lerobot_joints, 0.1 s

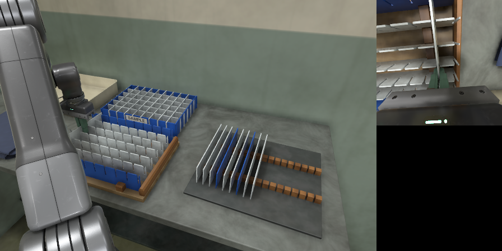R joints -47 55 67 -1 57 48, 523 403 76, 2 0 -100, 0 100 0, 3. Torso joints 485. Base. Camera -76 -238 630, 78 29 -56, 35 -94 0
{"j1.pos": -47.4, "j2.pos": 55.2, "j3.pos": 66.6, "j4.pos": -1.0, "j5.pos": 57.4, "j6.pos": 47.8, "grip.pos": 2, "t1.pos": 484.7, "forward.pos": 0.0, "left.pos": 0.0, "turn_left.pos": 0.0}

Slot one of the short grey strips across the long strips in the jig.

{"j1.pos": -47.4, "j2.pos": 55.2, "j3.pos": 66.4, "j4.pos": -1.0, "j5.pos": 57.5, "j6.pos": 47.7, "grip.pos": 11, "t1.pos": 484.7, "forward.pos": -0.1, "left.pos": 0.0, "turn_left.pos": 0.0}
